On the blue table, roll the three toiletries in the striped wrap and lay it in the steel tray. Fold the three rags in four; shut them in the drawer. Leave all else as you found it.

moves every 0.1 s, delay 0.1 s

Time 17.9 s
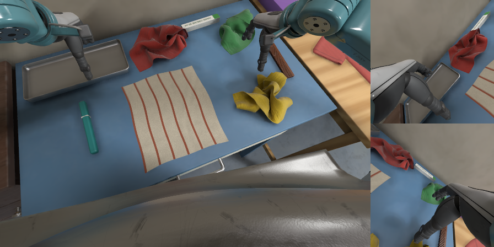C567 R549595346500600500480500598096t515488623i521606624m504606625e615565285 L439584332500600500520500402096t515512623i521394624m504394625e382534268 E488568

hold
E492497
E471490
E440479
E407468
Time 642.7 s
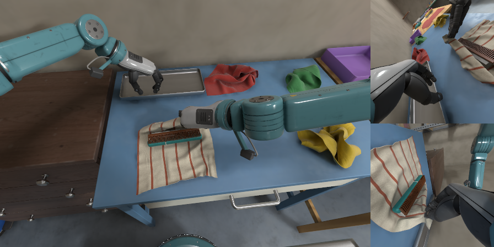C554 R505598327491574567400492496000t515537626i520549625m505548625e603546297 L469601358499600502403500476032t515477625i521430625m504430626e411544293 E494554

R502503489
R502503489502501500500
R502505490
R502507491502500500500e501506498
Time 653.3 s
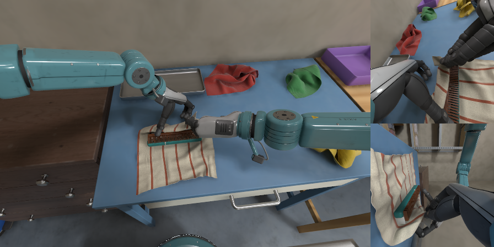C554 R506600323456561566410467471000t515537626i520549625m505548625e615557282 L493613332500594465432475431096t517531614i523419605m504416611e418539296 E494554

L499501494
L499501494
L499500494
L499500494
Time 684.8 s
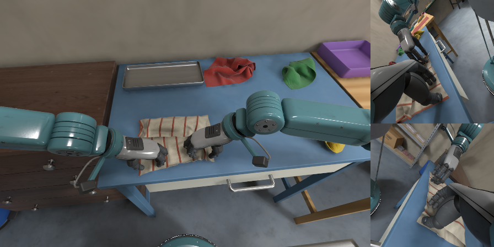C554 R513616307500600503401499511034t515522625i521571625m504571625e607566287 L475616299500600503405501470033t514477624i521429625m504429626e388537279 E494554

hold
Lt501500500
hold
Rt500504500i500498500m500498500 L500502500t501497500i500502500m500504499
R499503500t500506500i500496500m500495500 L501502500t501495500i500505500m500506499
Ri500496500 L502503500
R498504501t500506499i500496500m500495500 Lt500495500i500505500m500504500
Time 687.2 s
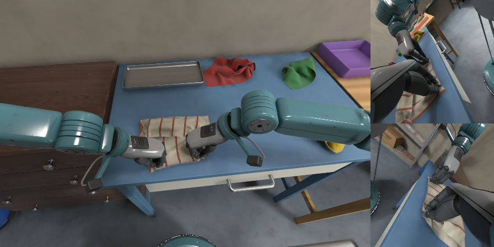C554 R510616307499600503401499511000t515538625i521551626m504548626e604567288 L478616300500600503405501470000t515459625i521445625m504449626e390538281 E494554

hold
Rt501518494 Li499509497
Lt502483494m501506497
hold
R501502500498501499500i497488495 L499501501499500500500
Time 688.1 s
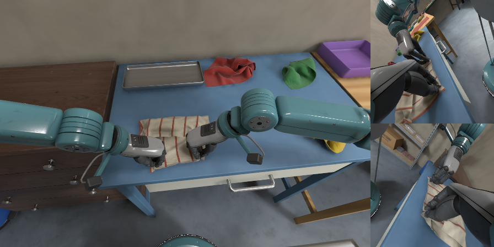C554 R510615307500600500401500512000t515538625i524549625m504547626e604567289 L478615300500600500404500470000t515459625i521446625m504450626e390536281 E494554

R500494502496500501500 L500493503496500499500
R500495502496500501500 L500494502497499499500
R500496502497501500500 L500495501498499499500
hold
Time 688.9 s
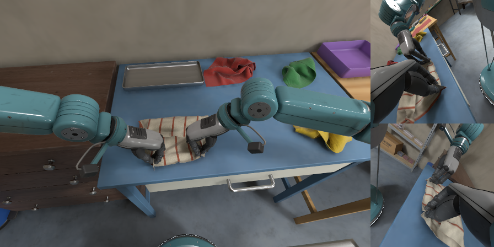C554 R510612308499600493401500512000t515538625i524549625m504547625e603565290 L478612301502600493405500470000t515459625i521446625m504450626e391531282 E494554

R500498501499499500500 L499497502499501500500
R500495503498498500500 L499494504498502500500
R500491506497498500500 L499490506497502500500
R500489507496498500500 L498487508497502499500
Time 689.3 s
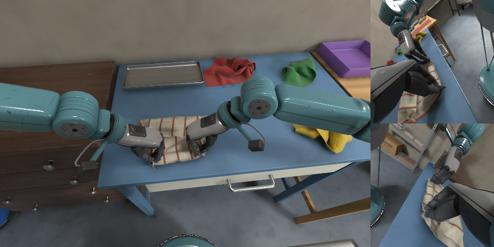C554 R510611308499600492401500511000t515538625i524549625m504547625e603565291 L477610302502600492404500471000t515459625i521446625m504450626e392530282 E494554

R500488508495498500500 L498486510496502499500
R500489509495498500500 L498486510496502499500
R499490510496499500500 L499487511495501499500
R499490510496500499500 L499488512495500500500
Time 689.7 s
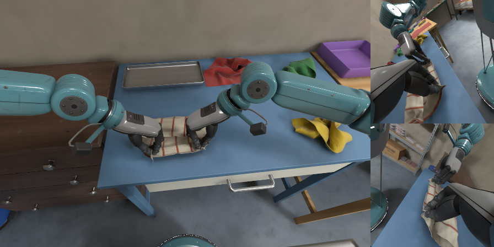C554 R510606311500599485400501508000t515538625i524549625m504547625e601563293 L477604305503599486403499474000t515459625i521446625m504450626e391529281 E494554

R499490511495500499500 L499489513495500500500
R499490511495500500500 L499489513495500500500e503499503
R499491511495500500500 L499489513495500499500e505499504
R499491512495500499500 L499489514496500499500
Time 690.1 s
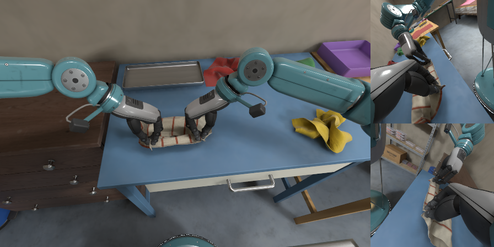C554 R510602316500598478400502508000t515538625i524549625m504547625e598561296 L476599310503598479403498474000t515459625i521446625m504450626e392530282 E494554

R498492513496500499500 L498492515496500500500
R498495513496500499500 L498495516495500500500
R499496514495500500500 L498495517495500500500
R499496515495500500500 L498495517496500499500
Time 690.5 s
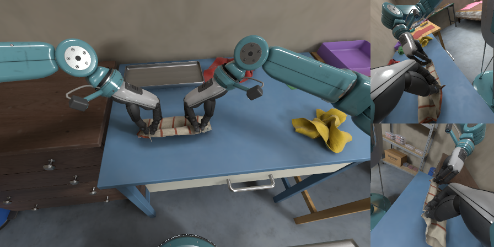C554 R509599321501596472400504507000t515538625i524549625m504547625e594560299 L476596316504596472403497474000t514459625i521446625m504450626e395531284 E494554

R499497515496500499500 L498496517496500500500
R498497515496501499500 L498497517496499500500
R498498514496500500500 L499499517496500500500
R499500514496500500500 L499500517496500500500
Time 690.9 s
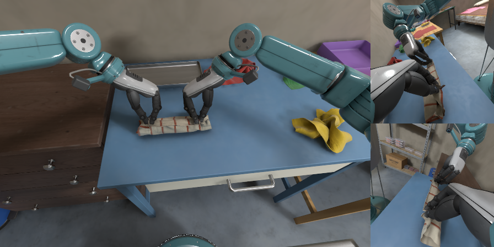C554 R509597327502594465400505507000t515538625i524549625m504547625e588559302 L475594323505594466403496474000t514459625i521446625m504450626e399533287 E494554

R499502514497500499500 L498502516497500500500
R499504514498500499500 L498504516497500499500e513504507
R499505513498500500500 L498506516
R499505513498500500500 L499506517498500500500
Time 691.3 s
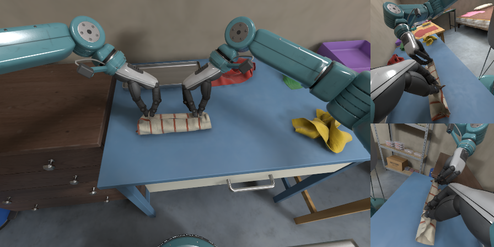C554 R508598333502592460400505507000t515538625i524549625m504547625e583558304 L474594330505592461403495475000t514459625i521446625m504450626e405536291 E494554

R498504513498500500500 L499506516498500500500
R498505513498500499500 L498507516498500500500
R499506511498500499500 L498509514498500500500
R499508510 L499511513
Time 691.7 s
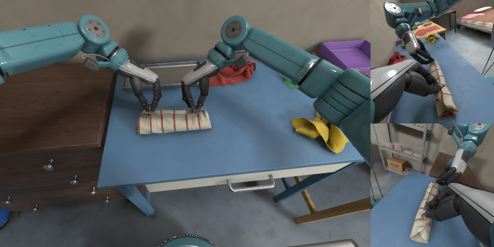C554 R508600338502590457400506507000t515538625i524549625m504547625e577558306 L474597337506591458403495475000t514459625i521446625m504450626e412539294 E494554

R499510509499500500500 L499512511499499500500
R499510507499500500500 L499513509499500501500
R500509505 L499511508499500501500
R500506504 L500508506
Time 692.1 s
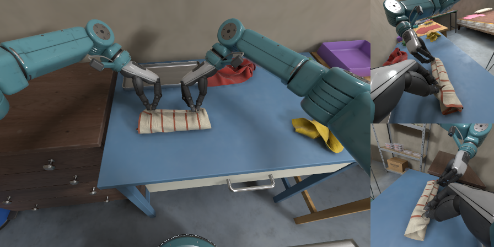C554 R507603342503589455400506507000t515538625i524549625m504547625e571559307 L473602342506590456403494475000t514459625i521446625m504450626e419544296 E494554

R500503503 L500504503500500500500
hold
R500500500
hold
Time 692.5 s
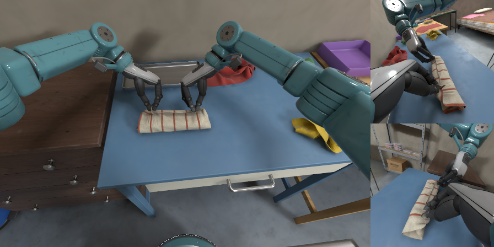C554 R507605343503589455400506507000t515538625i524549625m504547625e569559307 L473604343506589455403494475000t514459625i521446625m504450626e422546297 E494554

R500501500499500500500
hold
R500500501501500500500 L500501501
R500501501502500500500 L500503501502500500500
R500502502503501500500 L500505502503500500500
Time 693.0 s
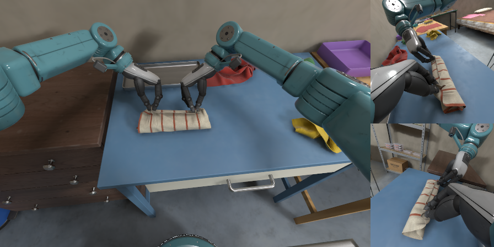C554 R507605343503589455400506506000t515538625i524549625m504547625e569559307 L473604343506589456403494475000t514459625i521446625m504450626e422546297 E494554

R500503503504501501500 L499506502504500500500
R500503503504500501500e506498500 L500506502504500500500
R500503503504500500500 L500506502504500500500
R499503503505500500500 L500506502505499500500
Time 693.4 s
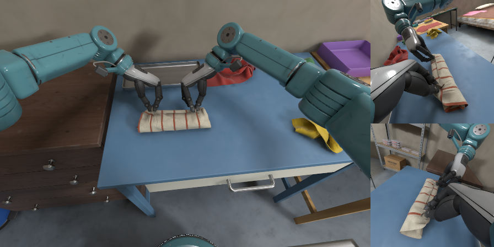C554 R507606344502591460400505507000t515538625i524549625m504547625e571559307 L473606344506592460403495475000t514459625i521446625m504450626e420546296 E494554

R500504502505500501500 L500506501505500501500
R500503501504500501500 L500505500504500501500
R500502501503500500500 L500504500503500500500
hold
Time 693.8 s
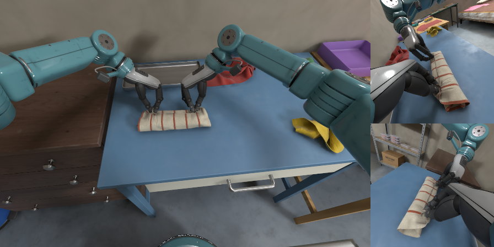C554 R507608345501594466400504508000t515538625i524549625m504547625e573559306 L473609345505594466404496474000t514459625i521446625m504450626e418546296 E494554

hold
hold
R501500501i496489495 L499500500
Rt501510496i497496498m501502499 Lt502492496i500503498m500500498
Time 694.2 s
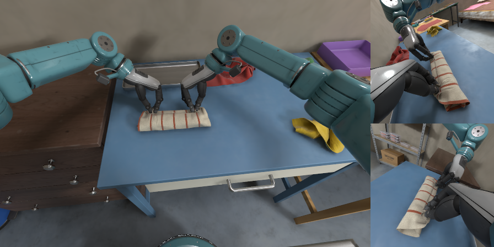C554 R507608345502594467400504508000t515538625i524549625m504547625e573559306 L473609345505594468404496474000t514459625i521446625m504450626e417547295 E494554

R501500501t501495499i499509501m500514501 L498500501t501507499i500491500m500488500
R502500501t501484500i500518501m500525502 L498500501t501518500i500484500m500480501
R503500501t501482500i499520500m500519500 Lt500520500i500483500m500485500
R502500501501500501500t500487500i499514499m500511499 L499501500501500501500t500513500i500490500m500489499
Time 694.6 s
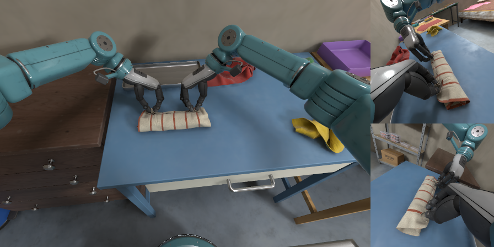C554 R508608346502594467400504508010t515534624i522558626m504560626e573559306 L472609345505594468404496474011t515465624i521438625m504439626e417547295 E494554

R502500501t500495500 L498501501m500495499e500496500
R502500501500500500500i500501500 L498500501e500496501
R502500501 L498499501
hold
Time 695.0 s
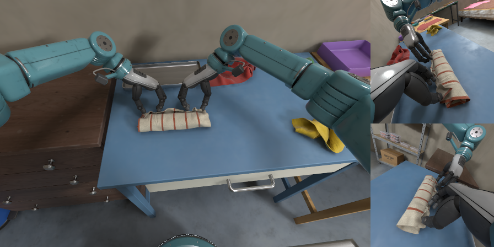C554 R509608346501595468400504508034t515522625i521572625m504571625e574559306 L472610346504595469404496474034t515477624i521428625m504429625e417546295 E494554

R501500501
hold
hold
hold
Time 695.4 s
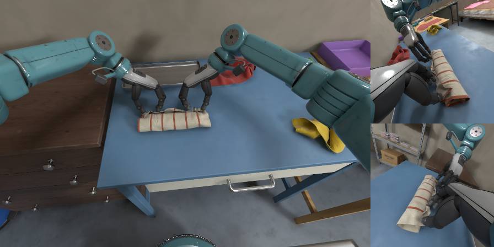C554 R509608346501595468400504508034t515522625i521571626m504571625e574559306 L471609345504595468404496474034t515478624i521428625m504428625e416545295 E494554

R499499501501500500500 L499499501501500500500
R499498503503500500500 L499498502502500500500
R500496505505500501500 L499496504504500500500
R500495506506500501500 L499494505505500501500
R499493506507500500500 L499491505507500501500
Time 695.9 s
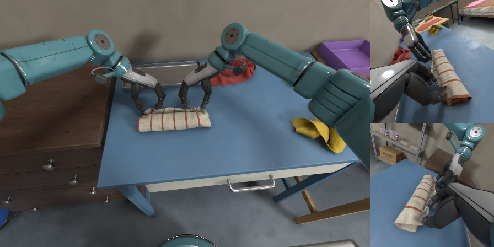C554 R509607348500596472400503508034t515522625i521571626m504571625e575559306 L471608347504596472404497474034t515478624i521428625m504428625e415545295 E494554

R499491505508500500500 L499489504509500501500
R499488503510500501500 L500487502510500501500
R499487502511500502500 L501485500510500500500
R499489502509500501500 L501487499509500500500
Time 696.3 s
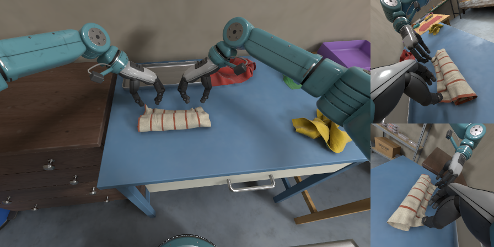C554 R508603350500599485400501508034t515522625i521571626m504571625e579557306 L471603349503599485404499474034t515478624i521428625m504428625e411541293 E494554

R499492502506500501500 L501490500507500500500
R500496501503500500500
L500498500
hold
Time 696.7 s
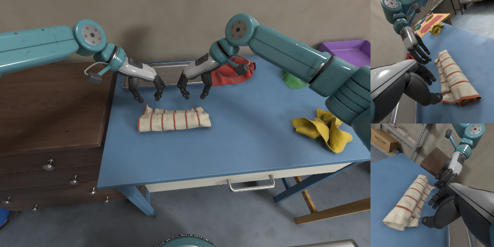C554 R508600351499600493400500508034t515522625i521571626m504571625e582556305 L471600349503600493404501473034t515478624i521428625m504428625e406537292 E494554

hold
R500499499500503501500t500499500i500502500m500502500 L500500499500497500500t500503500i500497500m500497500
R500499498500507502500t500493500i500508500m500507500 L501499498500493499500t500509500i500491500m500491500e494491496
R500498497500512502500t500487500i500513500m500513500 L501498497501488498500t500514500i500486500m500486500
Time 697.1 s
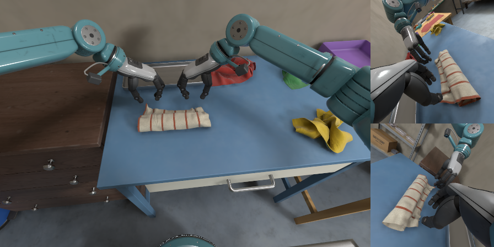C554 R508600351498600493401499511036t515521625i521572626m504573625e583556305 L471600349503600493404501470038t515479624i521427625m504426625e406537291 E494554

R500498495500515503500t500484500i500516500m500516500 L501498496501485498500t500516500i500485500m500485500
R501498495500516503500t500488500 L501498495500484497500
R501498495500516503500 L502497495501484497500
R500497495500516503500e516497493 L502497495501484497500
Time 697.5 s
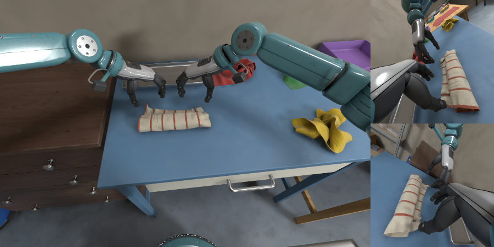C554 R508599349493600494405495532069t515505625i521589626m504589625e589558302 L472599347508600495413505451070t515496624i521411625m504411625e401532289 E494554

R500497495500516503500 L502497494501484497500
R500497495500516503500 L502497495500483497500
R500498494500516503500 L502497495500483497500e507471498
R500498494500516504500 L502498494500484497500e508474498
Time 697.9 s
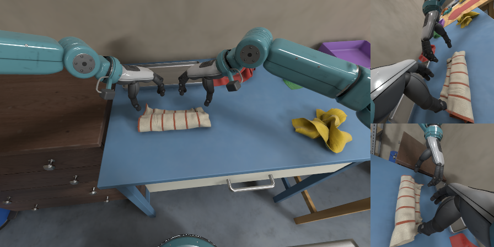C554 R508598347487599497416491554071t515504625i521590626m504590625e595557299 L473598345513599499428509431072t515497624i521410625m504410625e400522287 E494554

R500499495499516504500 L502500493498485497500e503487498
R500500495497516503500 L503501494497485496500e492507497
R499502494496516503500 L503501495497484496500e487518497
R499503494496516503500 L502503495497483496500e489520498
